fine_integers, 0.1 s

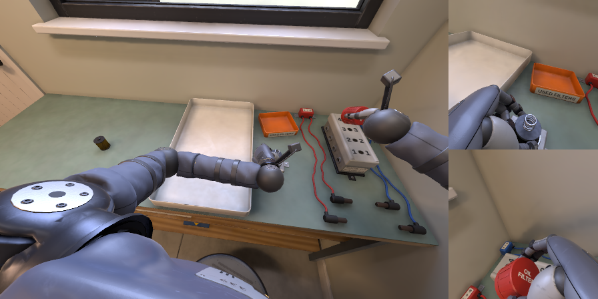R 696 -172 223, 69 38 -61, 48 -88 0, 50, tips 15 14 124, 24 78 126, 6 79 126, -10 43 56, -22 42 51. L 554 28 59, 62 -39 -68, -54 -84 0, 21, tips 15 -21 124, 15 -71 125, 6 -43 71, -10 -40 64, -21 -39 57. Base. Head 26 51. Camera 119 33 577, 56 28 -78, 44 -90 0
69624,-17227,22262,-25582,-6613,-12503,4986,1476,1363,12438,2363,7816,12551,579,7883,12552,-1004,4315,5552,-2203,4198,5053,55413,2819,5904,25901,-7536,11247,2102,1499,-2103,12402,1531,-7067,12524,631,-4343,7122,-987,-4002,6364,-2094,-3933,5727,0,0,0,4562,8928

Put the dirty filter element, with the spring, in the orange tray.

69597,-17218,22311,-25579,-6614,-12508,3525,1710,4736,11551,2232,6069,12238,535,6098,12026,-1017,4341,5543,-2164,4199,5045,55431,2813,7189,25897,-7535,11252,626,1618,-3712,12057,1710,-5280,12120,630,-4345,6885,-991,-4008,6123,-2008,-3934,5471,-5,0,-3,4561,8926
